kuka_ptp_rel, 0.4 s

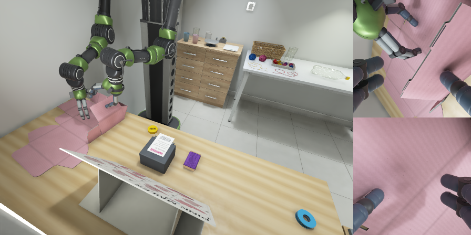R joints -14 20 60 -9 -93 -34, 583 -75 37, 28 31 -91, 60 68 42, 66, tips 0 -42 146, 12 41 146, -12 41 146. L joints -10 13 89 3 -100 -62, 565 42 162, 21 -66 -73, -21 69 -69, 65, tips 0 42 146, 12 -41 147, -12 -41 147. Torso joints 707. Base. Camera 1028 608 619, -72 -26 -64, -39 92 7

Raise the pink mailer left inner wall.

R: PTP_REL {A1 -0.08, A2 -2.19, A3 7.69, A4 0.03, A5 -5.07, A6 -0.30}
R: GRIP(81.0)
L: PTP_REL {A1 5.72, A2 -1.04, A3 7.61, A4 4.76, A5 -5.01, A6 -3.33}
L: GRIP(64.6)
